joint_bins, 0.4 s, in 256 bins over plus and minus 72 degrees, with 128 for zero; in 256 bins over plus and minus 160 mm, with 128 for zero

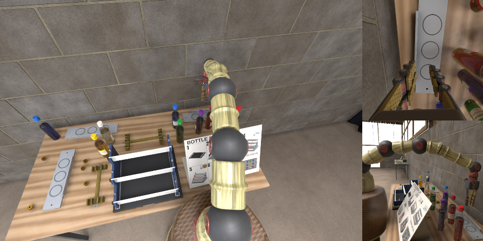R joints 32 59 14 41 0 67 74, 715 -434 894, -2 1 -100, -96 28 3, 28. Torso joints 235. Base. Camera 47 147 1722, 55 -31 -78, -50 -87 0

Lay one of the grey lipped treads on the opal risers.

130 147 123 114 128 127 135 54 128 128 128 128
